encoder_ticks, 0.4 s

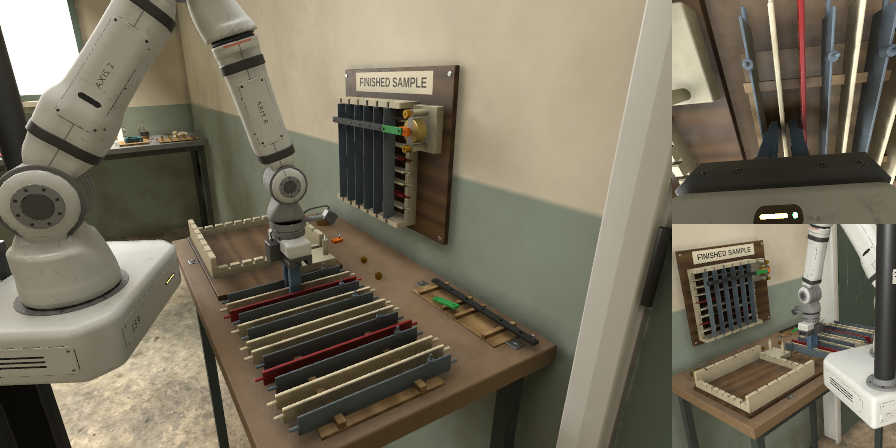R joints -19 31 134 0 16 -7, 409 122 11, 0 0 -100, 44 -90 0, 15. Torso joints 518. Base. Camera 493 -622 423, 1 94 -34, 100 -2 -3
1828,2396,3573,2044,2225,1972,15,518,0,0,2048

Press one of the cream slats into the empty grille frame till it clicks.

1828,2396,3576,2047,2215,1968,0,518,0,0,2048
